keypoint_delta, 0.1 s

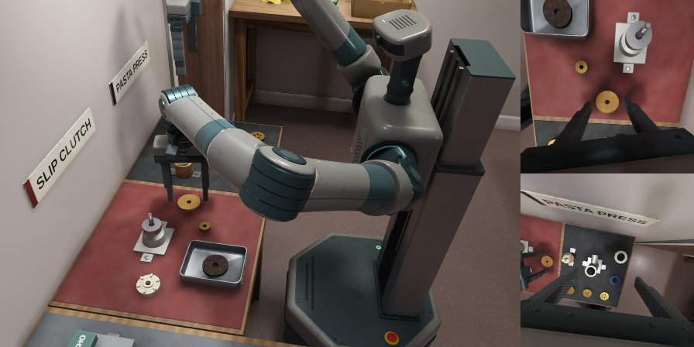R -177 518 1095, 0 100 0, 10 0 100, 128. L -152 739 802, 0 100 0, -100 0 -6, 74. Base. Camera 770, 2 64 77, 100 -4 0

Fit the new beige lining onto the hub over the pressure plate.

R500500500500500500500500500 L500515500499500500499501500 B500500500
